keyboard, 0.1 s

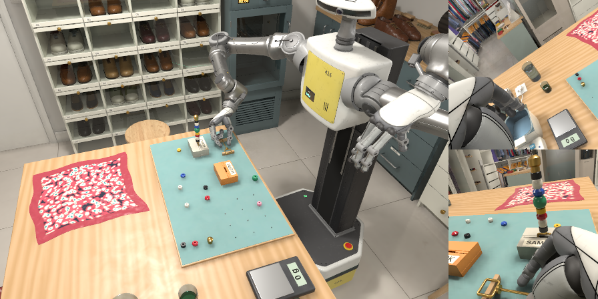R -5 860 1122, 23 71 -67, -95 0 -32, 9, tips 16 33 134, 17 68 135, 7 47 81, -10 43 71. L 329 472 583, 0 100 0, 92 0 40, 104, tips 9 10 133, 25 -112 135, 6 -113 135, -11 -113 131. Base. Camera 888, 0 62 78, 100 1 0

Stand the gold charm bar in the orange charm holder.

R> x7 thumb 1 2 0 index 0 -2 0
